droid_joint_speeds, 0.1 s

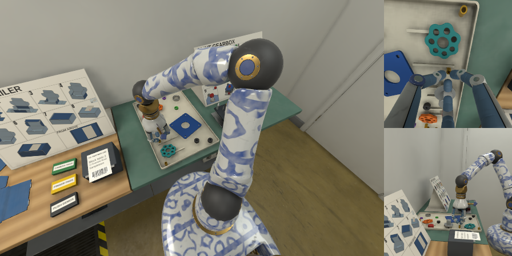R joints -129 -28 -103 122 -33 57 -21, 409 80 47, 0 0 -100, 42 91 0, 10, tips 0 -13 146, 11 6 146, -11 6 146. Torso joints 446. Base. Camera 6 118 612, 54 -27 -80, -45 -89 0

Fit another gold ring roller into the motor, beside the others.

[-0.10, -0.03, -0.08, 0.05, -0.06, -0.08, 0.08, 0.93, 0.000, 0.000, 0.000, 0.000, 0.000, 0.000, 0.000, 0.000, 0.000, 0.000, 0.000, 0.000, 0.00]
